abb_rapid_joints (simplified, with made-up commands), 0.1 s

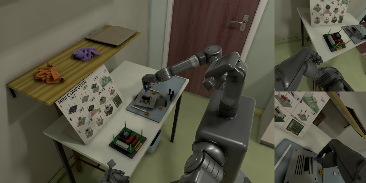R joints 107 66 -116 115 39 -60 77, 525 -336 110, 15 -11 -98, 97 -17 17, 0, tips 14 40 124, 17 51 126, 7 45 63, -10 42 56, -22 42 51. L joints 36 88 -50 118 118 -47 21, 332 254 95, -42 -66 -63, -90 23 37, 20, tips 15 -29 124, 21 -64 125, 4 -64 125, -12 -65 122, -27 -67 109. Torso joints 249. Base. Camera 43 653 990, 37 -67 -64, -87 -49 0
T_ROB_R: MoveAbsJ [106.7,65.7,-116.3,114.7,39.1,-59.8,77.3], v10, fine, tool0;
T_ROB_R: g_MoveTo 0.0;
T_ROB_R: Set_thumb [13.7,39.7,123.8];
T_ROB_R: Set_index [16.8,51.0,125.5];
T_ROB_R: Set_middle [6.5,45.2,62.8];
T_ROB_R: Set_ring [-10.0,42.3,56.1];
T_ROB_R: Set_little [-21.8,41.5,51.1];
T_ROB_L: MoveAbsJ [36.1,87.6,-49.8,118.1,118.4,-46.8,21.5], v10, fine, tool0;
T_ROB_L: g_MoveTo 19.6;
T_ROB_L: Set_thumb [15.3,-29.3,124.3];
T_ROB_L: Set_index [20.9,-64.0,125.1];
T_ROB_L: Set_middle [4.1,-63.9,125.5];
T_ROB_L: Set_ring [-12.4,-64.8,121.7];
T_ROB_L: Set_little [-27.4,-66.9,109.1];
Set_torso [248.9];
Set_base [0.0,0.0,0.0];

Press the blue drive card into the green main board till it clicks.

T_ROB_R: MoveAbsJ [106.7,58.8,-116.1,119.1,38.1,-68.2,86.6], v400, fine, tool0;
T_ROB_R: Set_thumb [19.5,66.8,110.7];
T_ROB_R: Set_index [22.2,23.2,111.3];
T_ROB_R: Set_middle [6.5,44.4,62.5];
T_ROB_R: Set_ring [-10.4,41.8,56.6];
T_ROB_R: Set_little [-21.3,41.1,51.5];
T_ROB_L: MoveAbsJ [36.2,87.8,-49.7,118.2,118.6,-46.8,21.5], v10, fine, tool0;
T_ROB_L: g_MoveTo 19.5;
T_ROB_L: Set_thumb [15.3,-29.5,124.3];
T_ROB_L: Set_index [20.9,-63.7,125.6];
T_ROB_L: Set_middle [4.1,-63.8,125.5];
T_ROB_L: Set_ring [-12.4,-65.3,121.7];
T_ROB_L: Set_little [-27.3,-66.7,109.0];
Set_torso [248.0];
Set_base [0.1,0.0,0.0];
